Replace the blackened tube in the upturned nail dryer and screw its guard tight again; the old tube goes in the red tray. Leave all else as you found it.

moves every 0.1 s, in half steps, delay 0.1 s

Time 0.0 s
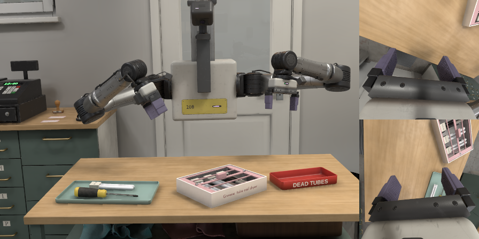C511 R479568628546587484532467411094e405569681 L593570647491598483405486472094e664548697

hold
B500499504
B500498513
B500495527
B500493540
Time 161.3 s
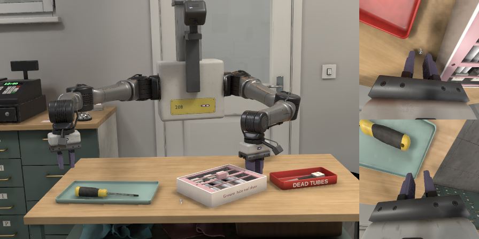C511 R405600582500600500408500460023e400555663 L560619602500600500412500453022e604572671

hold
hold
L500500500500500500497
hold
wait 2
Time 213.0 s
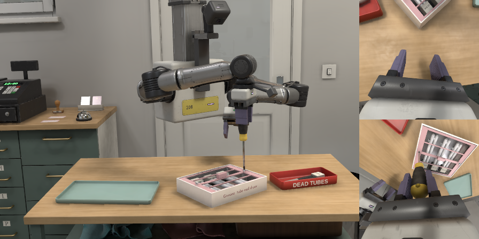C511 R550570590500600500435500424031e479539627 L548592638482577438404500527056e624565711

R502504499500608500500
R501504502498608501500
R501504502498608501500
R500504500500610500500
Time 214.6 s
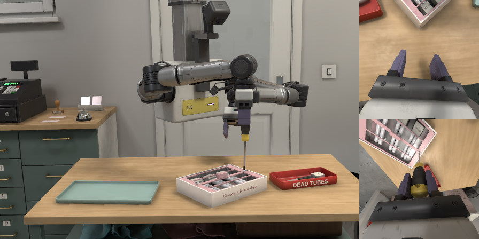C511 R550570590500600500516500599031e479535628 L548592638482577438404500527056e624565711

R500490500500494500500
R501490502500456500500
R501494502500414500500
R500500500500396500500
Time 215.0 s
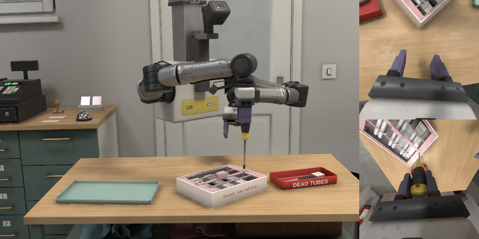C511 R550568590500600500473500596031e479535628 L548592638482577438404500527056e624565711

R500500500500394500500
R500500500500394500500
R500498500500394500500
R500500500500392500500
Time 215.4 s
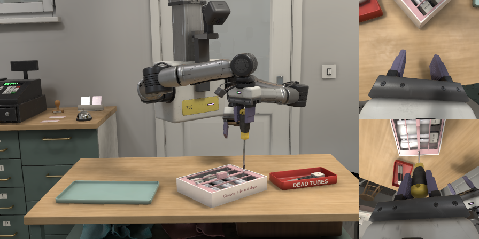C511 R550568590499600500418499557031e479537627 L548592638482577438404500527056e624565711

R501500502499392498500
R500500500499394498500
R500500500500394500500
R500500500500394500500
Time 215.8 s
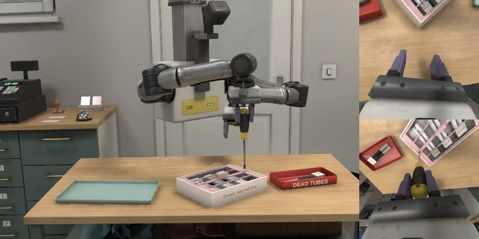C511 R550568590500600500402500479031e479538627 L548592638482577438404500527056e624565711

R500498500500394500500
R498498501500392500500
R498500501500392500500
R499500498500394500500
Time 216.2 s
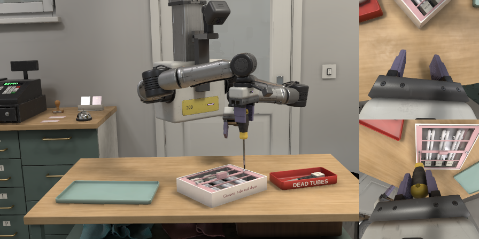C511 R550568590500600500447500415031e479539627 L548592638482577438404500527056e624565711

R499500498500394500500
R500500500500394500500
R500500500500392500500
R499500498500392500500
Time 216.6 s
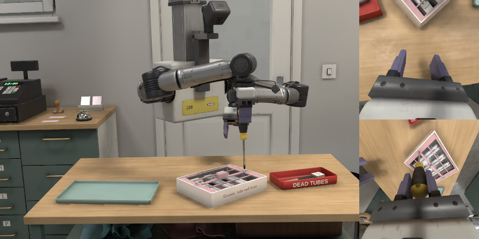C511 R550568590500600500525500403031e479540627 L548592638482577438404500527056e624565711

R499500498500394500500e500496500
R500498500500394500500
R500498500500394500500
R500500500501394502500
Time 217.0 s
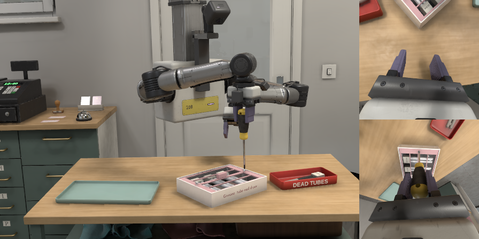C511 R550568590500600500587500450031e479540627 L548592638482577438404500527056e624565711

R500502500501400502500
R500508500500436500500
R500512500500484500500
R500508500500542500500
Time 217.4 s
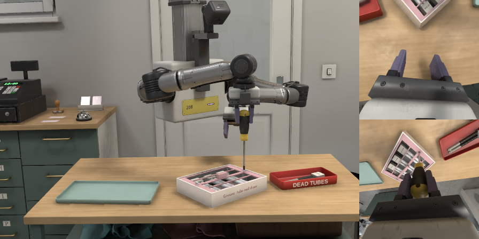C511 R550570590500600500600500494031e479541627 L548592638482577438404500527056e624565711

R500504500500586500500
R500504500500604500500
R500504500500608500500
R500504500500608500500
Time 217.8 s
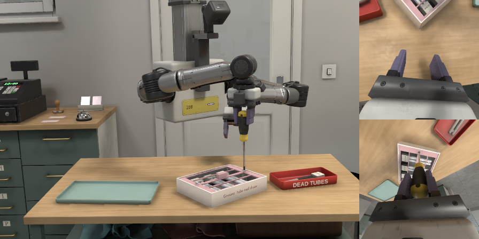C511 R550570590500600500572500431031e479541627 L548592638482577438404500527056e624565711

R501504502500608500500
R501504502498610501500
R501504502498610501500e498494501
R500504500500610500500
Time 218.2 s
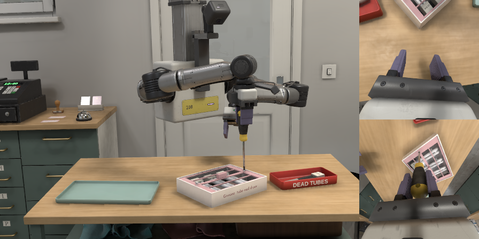C511 R550570590500600500500500400031e479540627 L548593638482577438404500527056e624565711

R500504500500608500500
R500504500500608500500
R501504502498610501500
R501504502498610501500
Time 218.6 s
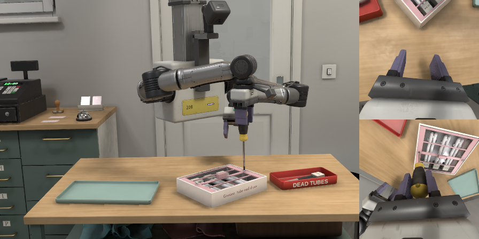C511 R550570590500600500428500431031e479539627 L548592638482577438404500527056e624565711

R500504500500608500500
R499504498500608500500
R500504500500608500500e498494501
R500504500500610500500
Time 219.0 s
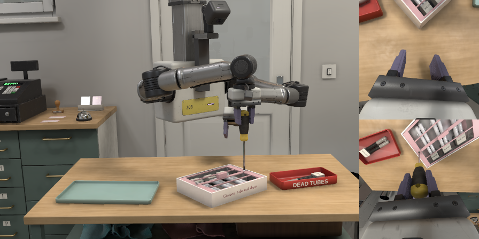C511 R550570590500600500401500513031e479539627 L548592638482577438404500527056e624565711

R500504500500610500500
R502504499500608500500
R502504499500610500500
R500504500500610500500
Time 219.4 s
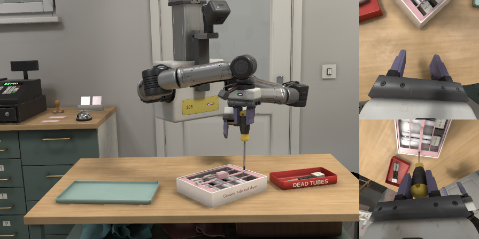C511 R550570590500600500442500581031e479538627 L548592638482577438404500527056e624565711

R500504500500608500500
R500504500500608500500e499490502
R500504500500602500500
R500504500500564500500
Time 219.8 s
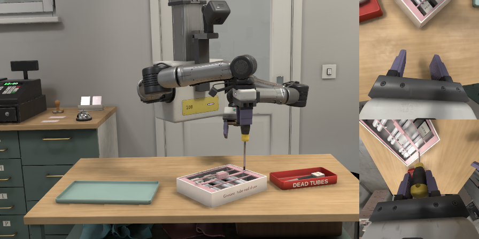C511 R550570590500600500512500599031e479536627 L548592638482577438404500527056e624566711

hold
hold
R500504500500502500500
hold
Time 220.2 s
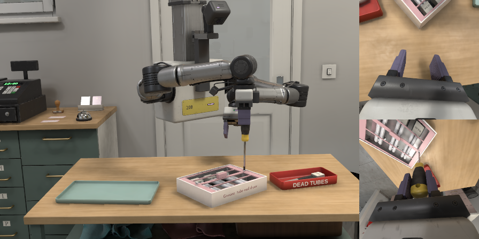C511 R550570590500600500516500599031e479536628 L548592638482577438404500527056e624565711

hold
R500498500
R501490502500492500500
R501490502500456500500
R502494499500416500500
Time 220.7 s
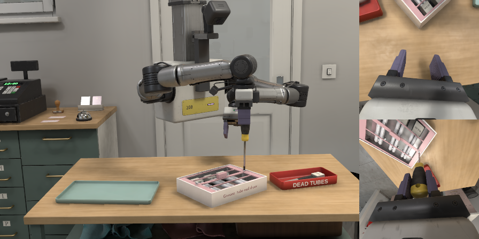C511 R550569590500600500510500600031e479536628 L548593638482577438404500527056e624565711

R500500500500396500500
R500500500498394501500
R500500500500394500500
R500498500500394500500
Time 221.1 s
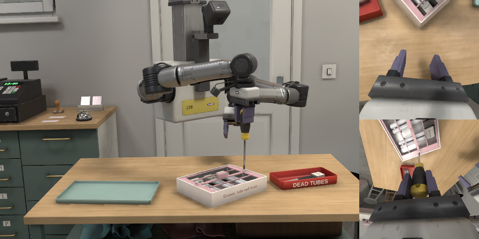C511 R550568590500600500438500579031e479537627 L548592638482577438404500527056e624565711

R500500500500394500500
R500500500500392500500
R501500502500392500500
R501500502500392500500
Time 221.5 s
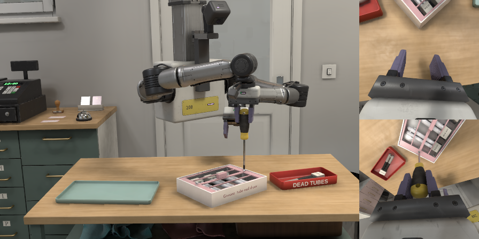C511 R550568590500600500400500510031e479538627 L548592638482577438404500527056e624565711

R498500501500394500500
R498498499502394499500
R499498498502394499500
R500500500500394500500
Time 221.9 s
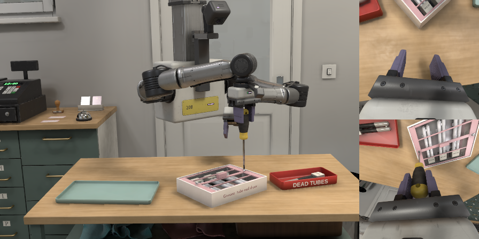C511 R550568590500600501431500428031e479539627 L548592638482577438404500527056e624565711

R500500500499392498500
R500500500500392500500
R500500500500394500500
R500500500500394500500
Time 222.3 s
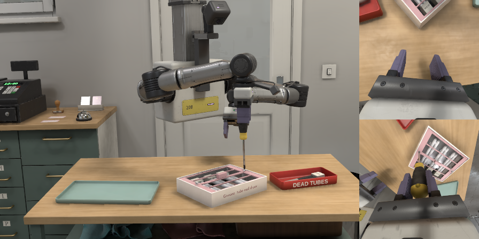C511 R550568590500600500494500400031e479540627 L548592638482577438404500527056e624565711

R499500498500392500500
R499500498500392500500e502498499
R500498500500394500500
R500498500500394500500
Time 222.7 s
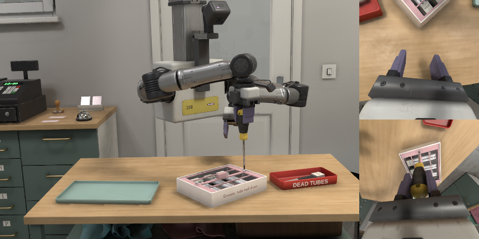C511 R550568590500600500575500434031e479540627 L548592638482577438404500527056e624565711

R500500500500392500500
R500502500500400500500
R500506500500438500500
R499512498500484500500
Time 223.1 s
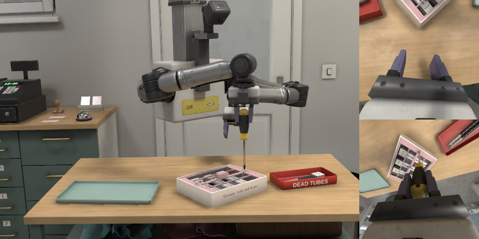C511 R550569590500600500600500495031e479541627 L548592638482577438404500527056e624565711

R500510500500540500500
R500506500500582500500
R500504500500598500500
R500504500500604500500
